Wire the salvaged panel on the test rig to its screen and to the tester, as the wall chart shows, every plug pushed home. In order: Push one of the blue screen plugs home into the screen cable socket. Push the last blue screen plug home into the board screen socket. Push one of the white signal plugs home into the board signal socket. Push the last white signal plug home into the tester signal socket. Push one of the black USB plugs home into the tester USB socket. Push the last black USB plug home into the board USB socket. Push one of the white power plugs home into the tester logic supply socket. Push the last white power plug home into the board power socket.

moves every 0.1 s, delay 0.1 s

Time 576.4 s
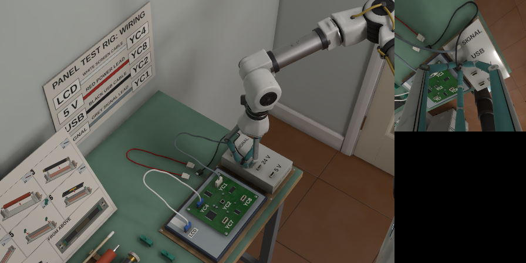C551 R530842496490599497596509474013t500487700i511506700m489507699e615744532

Rt500506500i495497500m505497500
Rt500507500i493496499m506496500
Rt500508498i492495498m506495499
Rt500510496i491494496m508494497
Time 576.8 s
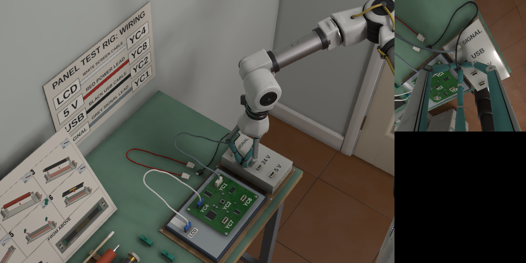C551 R530842496490599497596509474011t500489701i510506701m490506701e615744532

R501500499t500509497m508493497
Rt500509497
hold
hold
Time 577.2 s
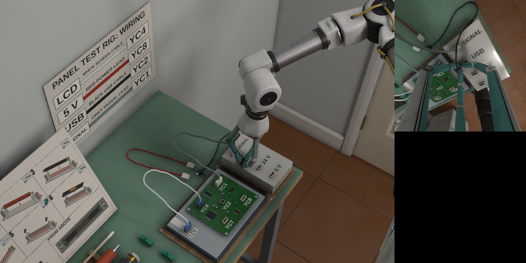C551 R530842496490599497596509474010t500489701i509506701m490506701e615744532

Rt500496499i504502500m496502500
Ri505503500m495503500
Ri506503500m495503500
Rt500494500i502501500m498502500
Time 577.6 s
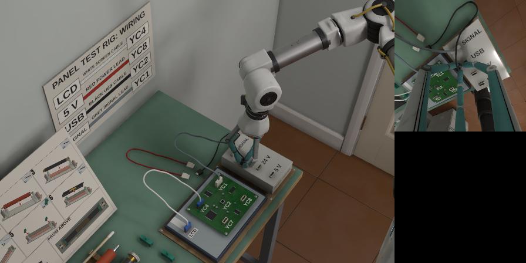C551 R530842496490599497596509474017t500486700i513508700m486508701e615744532

Rt500497500m501499499
Rt500499500i498499499
Rt500502500
hold
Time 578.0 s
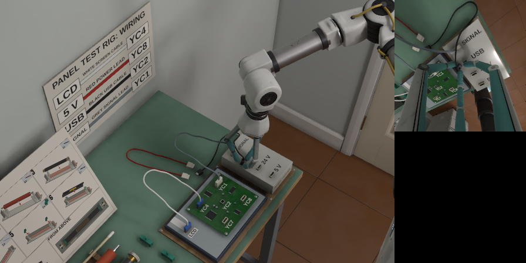C551 R530842496490599497596509474018t500484700i513508700m487508700e615744532

Rt500501500i500499500m501500499
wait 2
R502499498501500504500
R503499498502500509500
R504499498503501513500e528502503
R505499498504501514500
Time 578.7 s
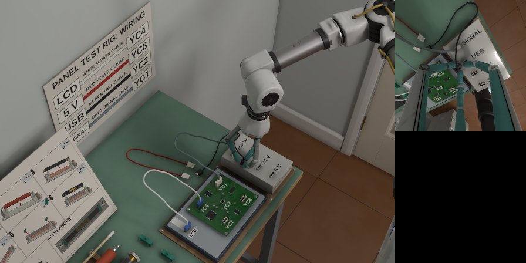C551 R530842496485599498596514474018t500484700i513507700m487508700e619745532

R503499497503501511500
R502499497
hold
hold
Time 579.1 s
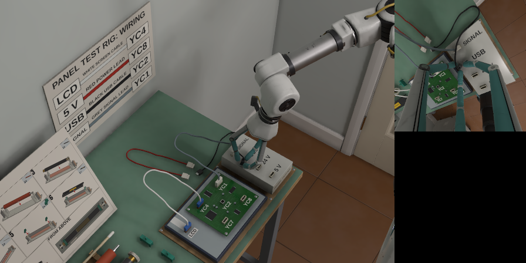C551 R530842496474597502593526474018t500484700i513507700m487508700e624745533

hold
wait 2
Rt500506500i494497500m505497500
hold
Rt500506500
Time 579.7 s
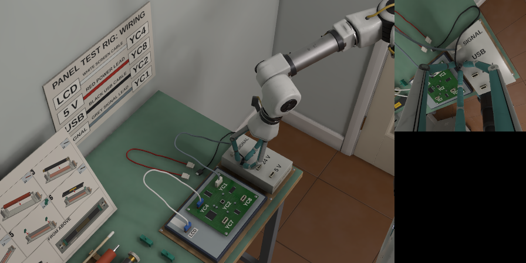C551 R530842496474596502593526474013t500487700i511506700m489507700e624745533

Rt500506499i495497499m505496499
Rt500508499i493495498m507495499
Rt500509498i491494497m507495498
Rt500510497i491493496m508494497
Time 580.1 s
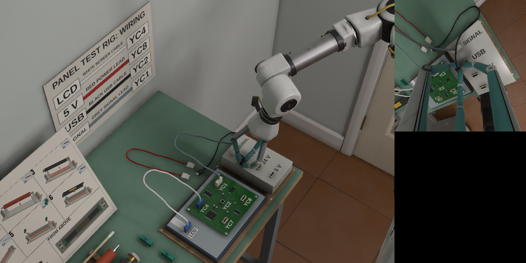C551 R530842496474596502593526474010t500489701i509506701m490506701e624745533

Rm509493496
Ri492492496
hold
hold
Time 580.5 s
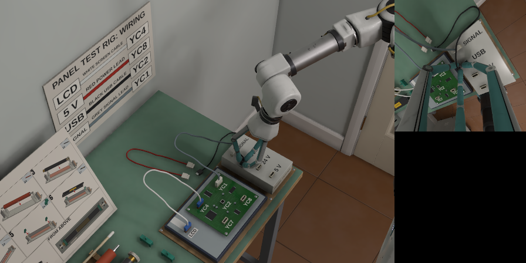C551 R530842496474596502593526474009t500489701i509506700m490506701e624745533

R500498499t500504498i497498499m504497498
R500496499t500506496i495497497m506495496
R500494499t500508495i494495496m508494495
R500492499500501500500t500511495i492493495m510492494
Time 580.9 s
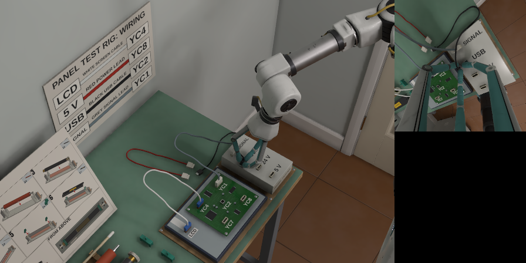C551 R530842496474596502593526474010t500489699i509506700m490506700e624745533

R500492499500506496500t500513496i491492496m512490495
R500492499499512491500t500514497i489490496m514489495
R498494499499517487500
R498495499498519485500
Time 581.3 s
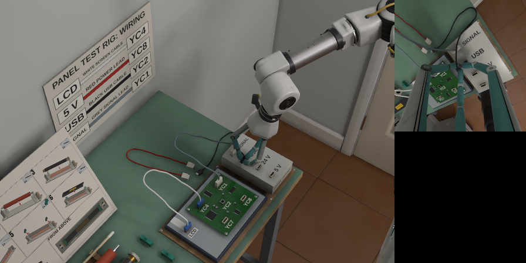C551 R530840496479598503592521468007t500490699i508505699m492506699e620743532

R498495500499520485500t500501500i500500501m501498500
R499496500499520485500t500502500m502497500
R499496500499518487500t500504499m503495499e475494495
R499497500499514490500t500506498i498499499m505493498e480494495
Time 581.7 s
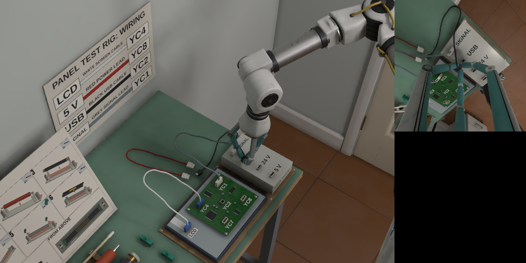C551 R531839497495600503585506448009t500489700i509505700m491506701e610741531

R500498500500509493500t500508497i497498498m506492497
R500498499500505497500t500509496i496497497m508491496
hold
hold
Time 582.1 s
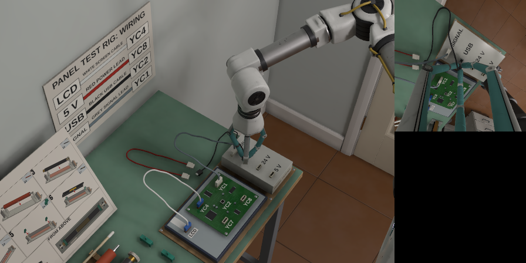C551 R531838497503600503580499440007t500490700i508505699m491506700e606740530

hold
Rt500507499i494496498m508495496
Rt500512498i490493497m513491494
Rt500518497i485490496m518488491
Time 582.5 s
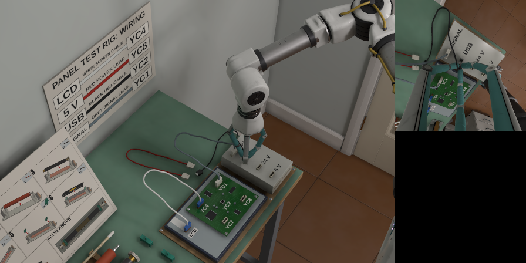C551 R531838497503600502579499439007t500490700i507505699m491506700e606740530

Rt500520495i482487493m523484488
Rt500524492i480485491m523482488
Rt500526489i477483488m522481488
hold
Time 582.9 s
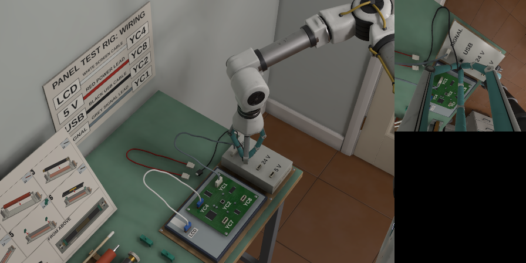C551 R531838497503600502579499439005t500492702i506504700m492507700e606740530

hold
hold
Rt500502496i499498498m505494499
Rt500503495i499497498m507491499
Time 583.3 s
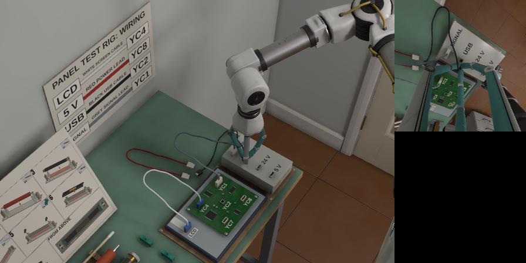C551 R531838497503600502579499439005t500492701i506504700m491507700e606740530

Rt500502495i499496497m510488498
Rt500508495i497496498m514486496
Rt500513496i494496498m516485493
Rt500517497i492497498m516485490
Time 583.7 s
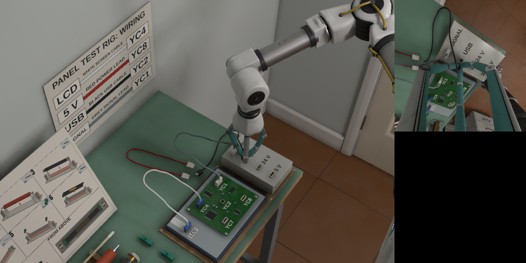C551 R531838497503600502579499439006t500489698i508502699m493504702e606740530

hold
Ri497501500m502498496
Ri495500500m504496495
Ri494498499m505493494
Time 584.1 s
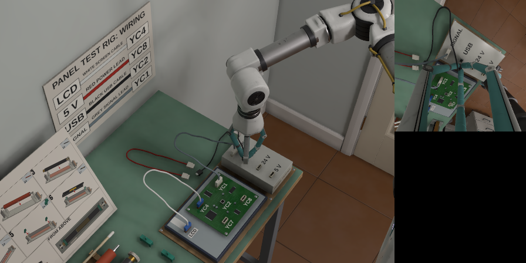C551 R531838497503600502579499439007t500494699i507507700m490509701e606740530

Ri493494498m510486492
Ri492490496m515480491
Ri492487495m515478492
hold
